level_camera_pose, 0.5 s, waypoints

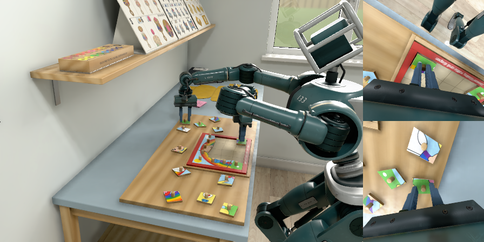R 30 588 1478, 1 100 -1, -99 1 -15, 30. L 276 580 1243, 0 100 1, 3 1 -100, 10. Base. Camera 1409, 1 38 93, 100 -2 0
R507647619501600499401501485030 L569645561500600501503501400010 B500500500

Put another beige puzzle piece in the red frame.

R507647619501600499401500485030 L570646561500600500503500400000
